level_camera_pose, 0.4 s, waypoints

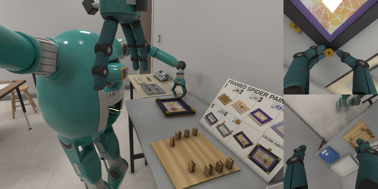R -35 69 302, 0 100 0, 42 0 91, 126, tips 0 -75 146, 12 74 147, -12 74 147. L 286 460 1130, 1 100 -3, -82 2 57, 29, tips 0 24 145, 12 -22 146, -12 -22 147. Base. Camera 1264, 0 37 93, 100 1 0
R491517325500600500542500591126t500500500i500500500m500500500 L571615533501600497418502557029t500500500i500500500m500500500 B500500500

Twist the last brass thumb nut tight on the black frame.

R491518325 L572615533501600497418502557020t500496500i500504500m500505500
